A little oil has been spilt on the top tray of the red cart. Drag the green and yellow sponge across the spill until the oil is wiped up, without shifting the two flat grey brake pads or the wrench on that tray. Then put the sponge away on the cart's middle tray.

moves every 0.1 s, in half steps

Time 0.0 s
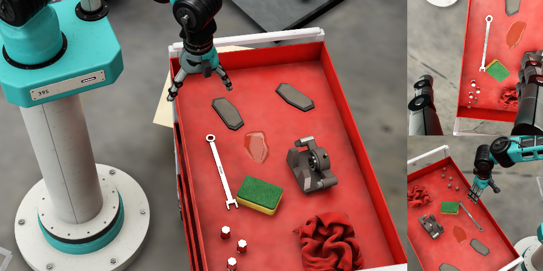C552 R496765492500600500592500539105t500436622i519562623m500562623r481562623

hold
R505504496502508499500
R510508490503522498500
R518514484506538495500
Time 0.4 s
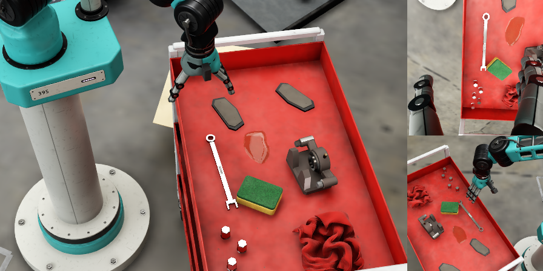C552 R497766491502600502596498528105t500436622i519562623m500562623r481562623

R524518479510550493500
R528520474511556492500
R528522474511560492500
R528522474510560493500
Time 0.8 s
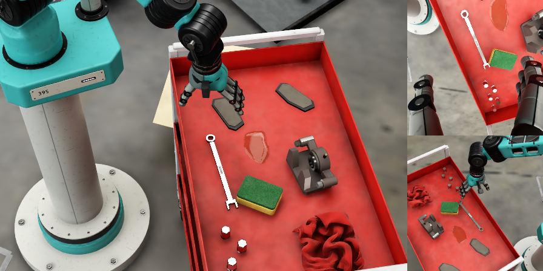C552 R504770486509599507599492485105t500436622i519562623m500562623r481562623

R529522476510560493500
R528524477511560492500
R529522476510560490500
R528522474511560492500
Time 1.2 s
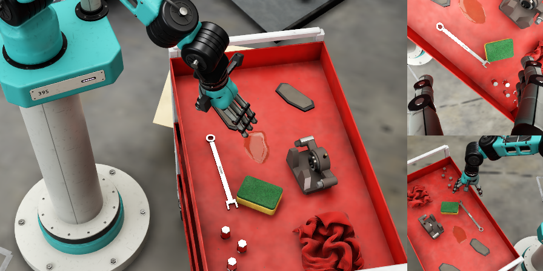C552 R509775481518598509585490448105t500436622i519562623m500562623r481562623

R528522474511560492500
R528522477511560492500
R528522477510560493500
R528522474510560493500
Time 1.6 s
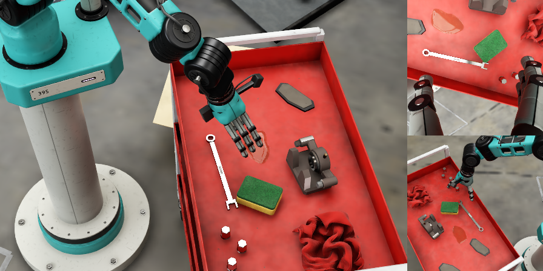C552 R516780475528596506547492412105t500436622i519562623m500562623r481562623

R529522476508560491500
R529526476508560491500
R529536476508560491500
R528552477507558490500
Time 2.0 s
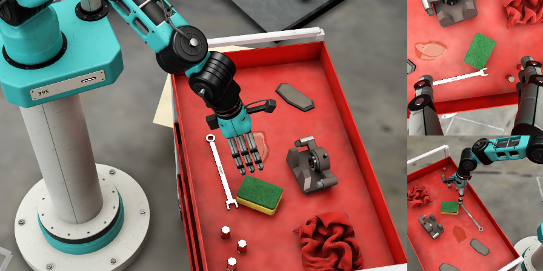C552 R523787469535594499504497400105t500436622i519562623m500562623r481562623

R527574480504558489500
R526588481501554492500
R522592483500546493500
R516578488498534494500
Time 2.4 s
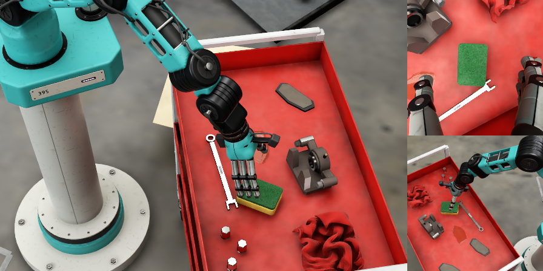C552 R528806465538592487467500406105t500436622i519562623m500562623r481562623

R511556492498524494500
R505532494498514497500
R502514499
hold
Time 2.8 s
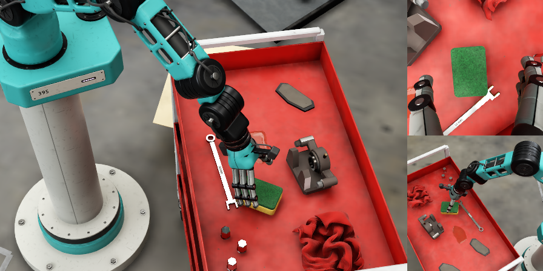C552 R529812464538591482459500409105t500436622i519562623m500562623r481562623

hold
R500502500
R505520504t500504500i500496500m500496500r500496500
R508542507500498500500t500507500i500493500m500493500r500493500
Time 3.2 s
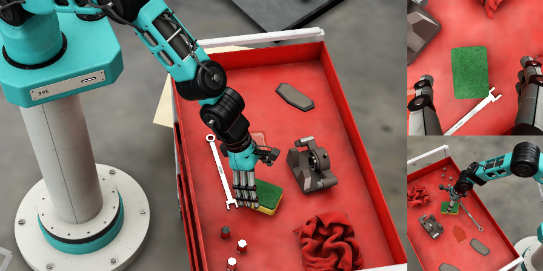C552 R530815465538591482459500409105t500438622i519560624m500560624r481560624

R506556508t500510500i500490500m500490500r500490500
R505560506t500510500i500490500m500490500r500490500
R502550503t500510499i500489499m500489499r500489499
R500534500t500508499i500489499m500489499r500489499
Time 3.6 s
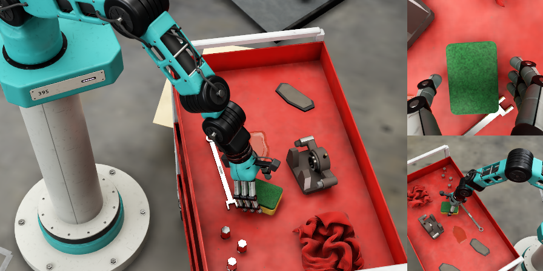C552 R531825466538591483460500409086t500448622i519549624m500549624r481549624

R500518500t500506500i500489500m500489500r500489500
R500506500t500506500i500489500m500489500r500489500
Rt500506500i500489500m500489500r500489500
Rt500508500i500488500m500488500r500488500
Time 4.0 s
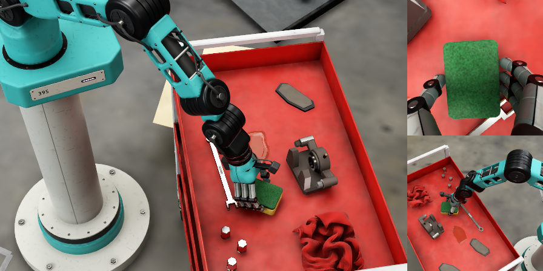C552 R531827466538591483459500409065t500455622i519535623m500535623r481535623

Rt500509499i500488500m500488500r500488500
Rt500510499i500495500m500495500r500495500
Rt500511500i500495500m500495500r500495500
Rt500502500i500499500m500499500r500499500
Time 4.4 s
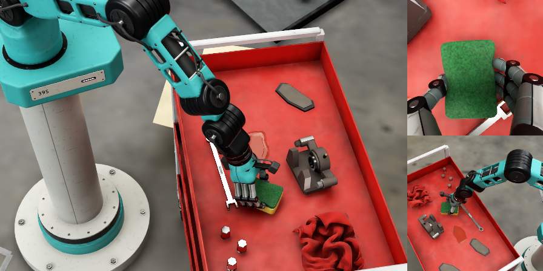C552 R531827466538591483459500409054t500460622i519529623m500529623r481529623

Rt500505500i500496499m500496499r500496499
Rt500508499i500494499m500493499r500493499
Rt500510499
Ri500494499
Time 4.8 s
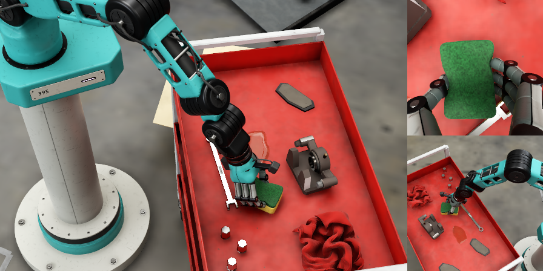C552 R531827466538591483459500409048t500463621i519525623m500526623r481526623

Rt500510499i500494499m500494499r500494499
Rm500494499r500493499
Rt500509499i500495499m500494499
Rt500509499i500495499m500494499
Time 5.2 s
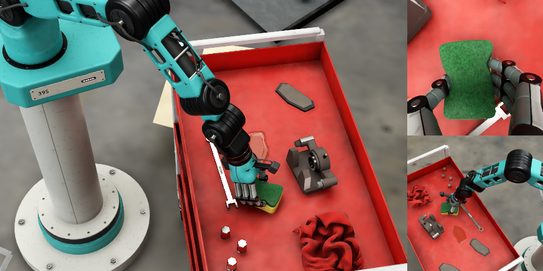C552 R531827466538591483459500409043t500465621i519523622m500524623r481524623

R500498503t500509499m500494499r500494499
R501482514500502500500t500509499i500495499
R500466530500506500500i500495500m500494499r500494499
R502468559500514500500t500509499
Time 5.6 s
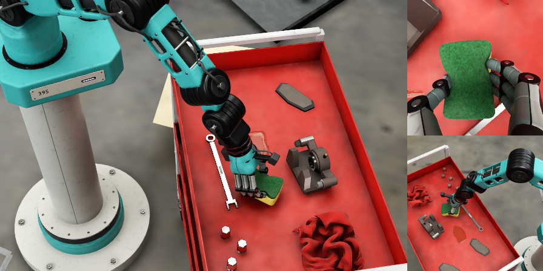C552 R531823470538591481456500410040t500466621i519521622m500522623r481522623

R501488582500520500500i500495500
R501516574500518500500t500509499m500495499r500494499
R500536553500512500500t500509499m500495499
R498534541i500496499
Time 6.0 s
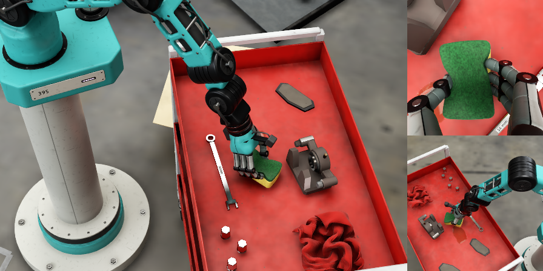C552 R531826484536591478447500415039t500467621i519520623m500521623r481521623

R496520541t500510499i500496499m500495499
R494508542i500495499r500495499
R495504546m500494499
R498504547r500494499
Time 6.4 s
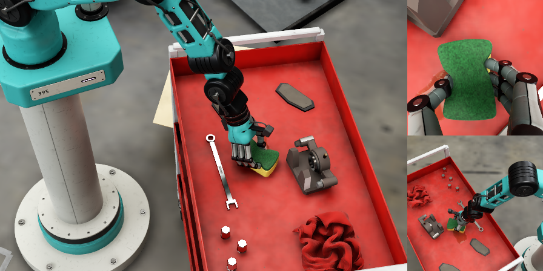C552 R530828493536591477446500416037t500468621i519519623m500521623r481521623

R502502549
R508502547t500509499
R512502546
R515502546t500508499
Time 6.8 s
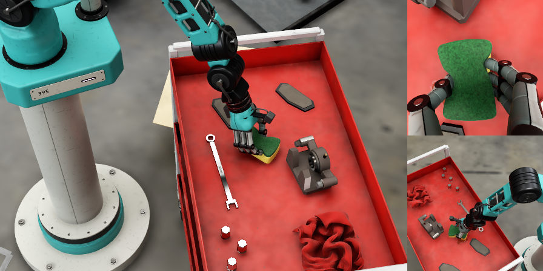C552 R532828504536591477446500416035t500469621i519519623m500520623r481520623

R517502542t500507499
R518502537t500506499r500495499
R517502530t500505500i500497500m500496500r500496500
R515502524
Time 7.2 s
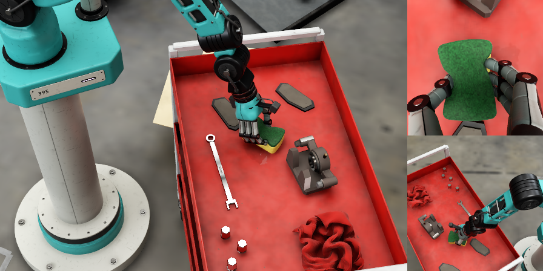C552 R535828511536591477446500416037t500468622i519520623m500520623r481521623

R513502520
R507502512m500496499
R502502503t500506499
R497502492i500496499
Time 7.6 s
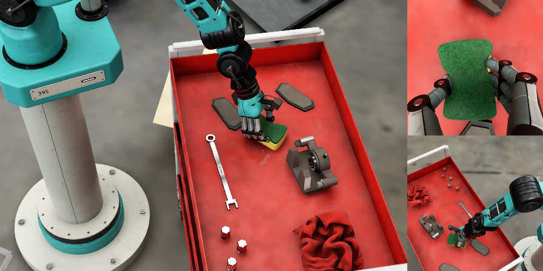C552 R536828513536591477446500416038t500467622i519520623m500520623r481521624

R490504483t500507499
R484502472t500508499i500495499m500495499
R482500466t500511499i500495499m500494499r500494499
R482496463t500511498r500494498
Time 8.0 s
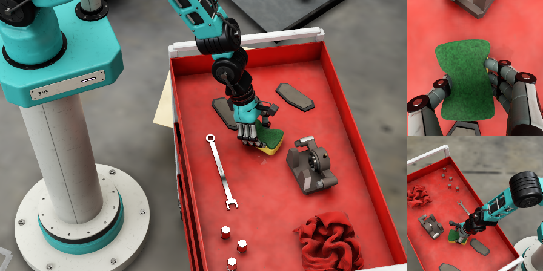C552 R533828508536591478446500416038t500467622i519519623m500519623r481520624

R484486465500498500500
R490462477499494498500t500509499m500496499r500495499
R493436490498490497500t500507499i500497499r500497499
R480418493497480492500t500505499m500497499
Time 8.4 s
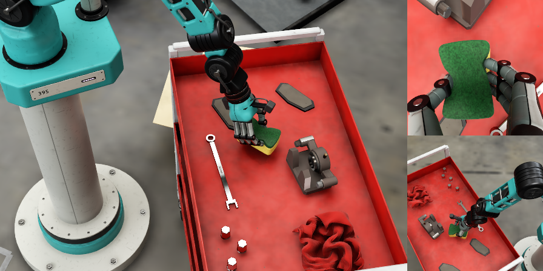C552 R531820503538590478450500413036t500468622i519518623m500519623r481519623

R455416486497470490500t500504499i500498499m500498499r500498499
R424436479498462487500t500503500
R405462476495456484500t500505500
R398474474497456482500t500509499i500496499m500495499r500495499
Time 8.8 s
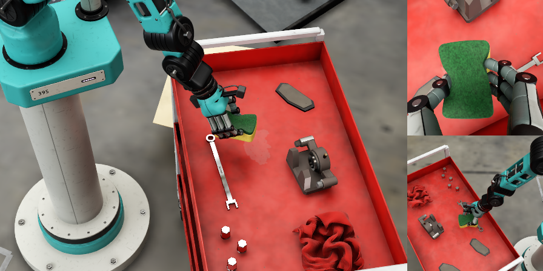C552 R514806499553584489479501402040t500465622i519519623m500520623r481521623

R405478476498458484500t500513499i500495499m500494499r500493499
R426482481498466487500
R449488486498478491500i500495499
R474492492499488496500t500509499i500496499
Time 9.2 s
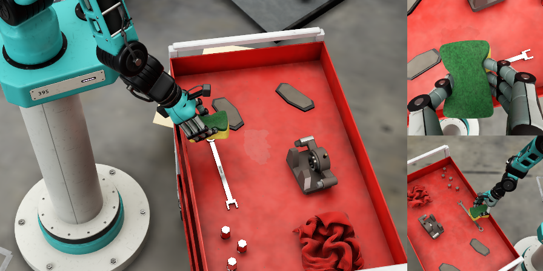C552 R500802496561579500499500400035t500469622i519518623m500519623r481519624

Rt500507499m500496499r500496499
Rt500505499i500498500
Rt500504499m500497499r500497499
Rt500503499
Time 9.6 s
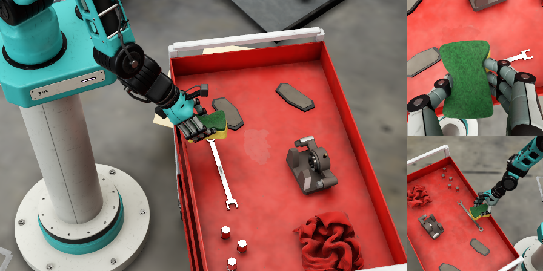C552 R499802495562579501501500400036t500467622i519519623m500519623r481520624

Ri500498499m500498499r500497499
R488502497500498500500t500504500m500498500
R463504490500494500500t500508499i500497499m500496499r500496499
R434504482500492500500t500512499i500495499m500494499r500494499
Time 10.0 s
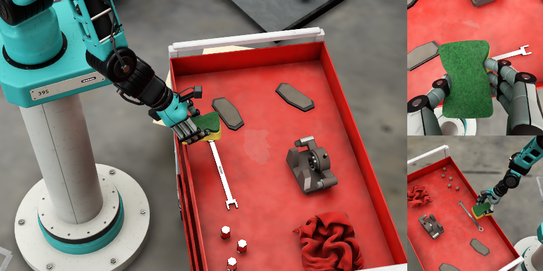C552 R494802494562579502504500400039t500465622i519519623m500520624r481520624

R412504479501488502500t500514498i500494498m500493498r500493498
R404512475501488502500
R402524473502488499500t500510499i500496499
R416548478500488500500t500507499i500497500m500496499r500496499
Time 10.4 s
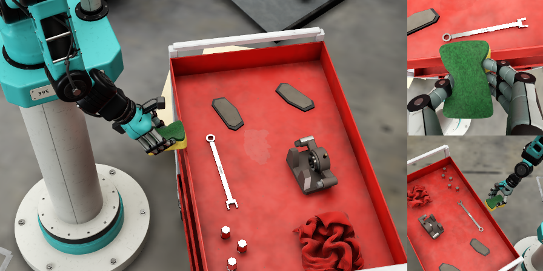C552 R473806488561579508513500401034t500469622i519517623m500518623r481519623

R442576483501492502500t500505499i500498500m500497499r500497499
R470598487500496503500t500504500i500498500m500498500
R490606493500498503500t500503500i500498500
R499608496i500499500r500497500
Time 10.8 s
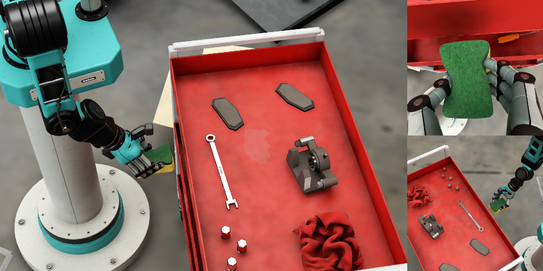C552 R467827486559580510516500401038t500466622i519519624m500520624r481520623

R502608496500500503500
R500608497t500507499i500497499m500496499r500496499
R500608497500500503500t500509499i500496499m500495499r500495499
R503608498500500503500r500494498
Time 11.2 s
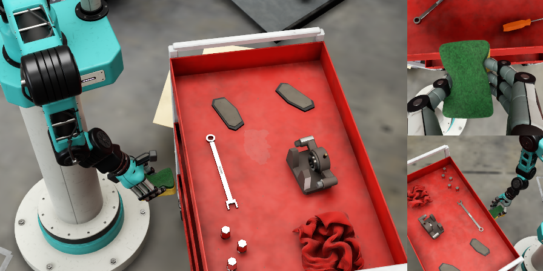C552 R468851485558581510516501401038t500466622i519519624m500520624r481520624

R508606497498500504500
R523598500
R549584506t500508499m500496499r500496499
R566560508t500507499i500497499
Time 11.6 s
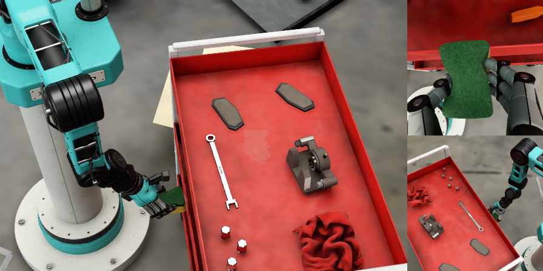C552 R475871486557582510517500401037t500467622i519518624m500519624r481520623

R570530510t500506499m500497499
R567510510i500498499r500497499
R563502510
R560500510499500498500t500507499i500497499r500496499
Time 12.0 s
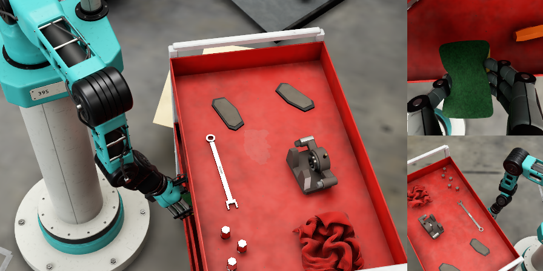C552 R490874488557582510517500401038t500466622i519519623m500520624r481520624

R559500508t500510499i500496499m500495499r500494499
R556504508500502497500t500512498i500495498m500494498
R556512508501502494500r500493498
R552524509501500492500i500495499r500494499
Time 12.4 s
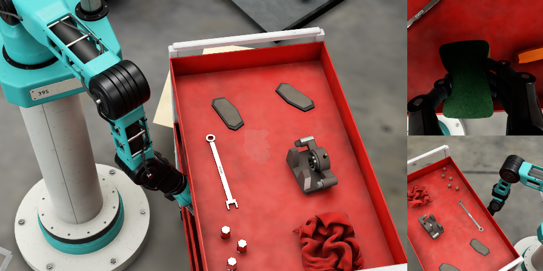C552 R501875489559580509516500401036t500468622i519518623m500519623r481519624

R547534510502500489500t500507499i500497500m500496499r500496499
R543538508502500486500t500505499i500498500m500497499
R542540506501500484500t500504500m500498500r500497499
R542540506502500486500t500504500i500498500
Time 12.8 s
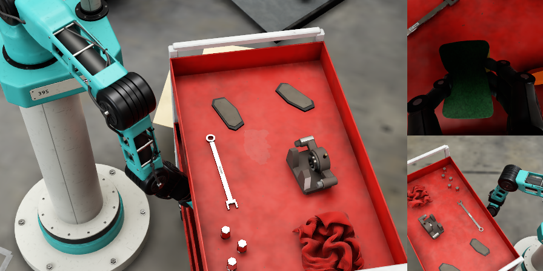C552 R512884491567573511516500401037t500467622i519518623m500519623r481520624

R543540508502500489500t500504500i500499500
R538536507r500497499
R529532506t500507499i500497499m500496499r500496499
R522528503t500510499i500496499m500495499r500495499
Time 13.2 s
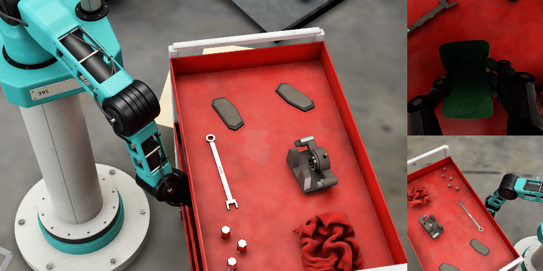C552 R520891493570571512516500401039t500466622i519519624m500520624r481520624

R517526502t500512498i500494498m500494498r500493498
R508518501t500512498
R503510500t500510498i500495498r500494498
Rt500508499i500497499m500496499r500496499
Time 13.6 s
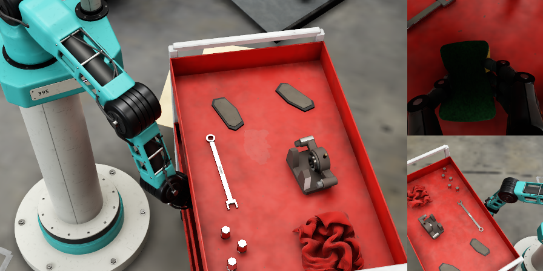C552 R521894493570571511516500401035t500468622i519517623m500518623r481518623

Rt500506500i500498500m500497500r500497500
Rt500505500i500499500m500498500r500498500
Rt500503500i500501500m500501500r500501500
Rt500497500i500511500m500510500r500510501
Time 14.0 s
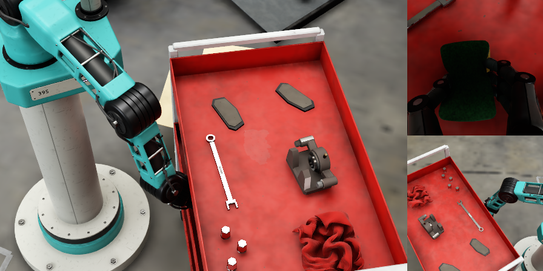C552 R521894493569571511516500401040t500466622i519520624m500521624r481521623

Rt500489500i500523500m500522500r500522500
R500500500t500488499i500525499m500524499r500524499
Rt500489499i500522498m500521498r500521498
Ri500511499m500511499r500511499
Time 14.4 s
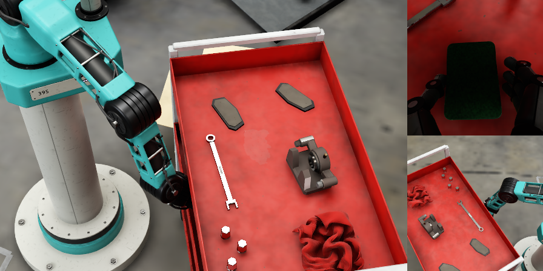C552 R521895493570571511516500401075t500454622i519545623m500545623r481545623

Rt500497500i500504500m500504500r500504500
hold
Ri500499500m500499500r500499500
hold
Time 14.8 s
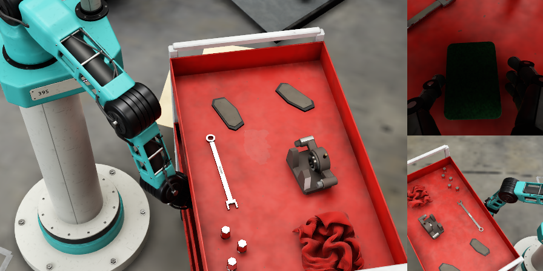C552 R521895493570571511516500401078t500453622i519546623m500546623r481547623

R492490499
R475472496
R457454492500500503500
R443444490499500508500
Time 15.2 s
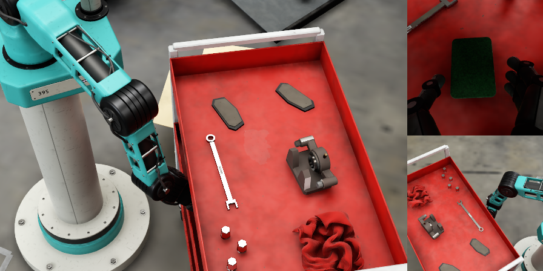C552 R516889492569571511516500401078t500453622i519546623m500546623r481546623

R437440490499500516500
R432442489497500520500
R423452488496498518500
R418470487500498513500
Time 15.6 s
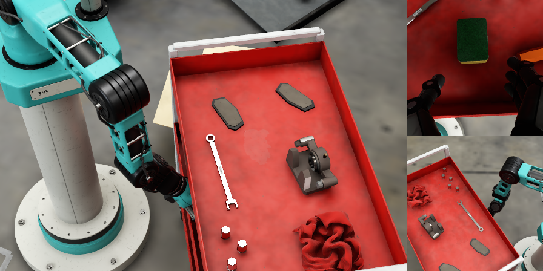C552 R499876489559580509516499401078t500453622i519546623m500546623r481546623

R412484486500500507500
R411492484
R411494484500500503500
R412496486
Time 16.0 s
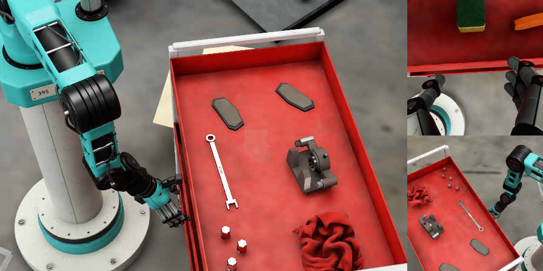C552 R479874486557582509516500401078t500453622i519546623m500546623r481546623

R423498490
R441500492
R464500495
R486500498
